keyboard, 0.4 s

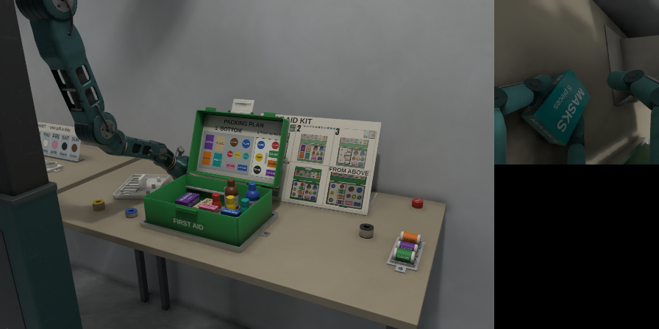R -160 556 1446, 83 50 24, 48 -44 -76, 59, tips 0 -37 153, 39 22 153, -27 16 153. Base. Camera 1391, -1 33 94, 100 3 0

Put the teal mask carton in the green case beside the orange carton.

> r2 x15 thumb 0 5 -1
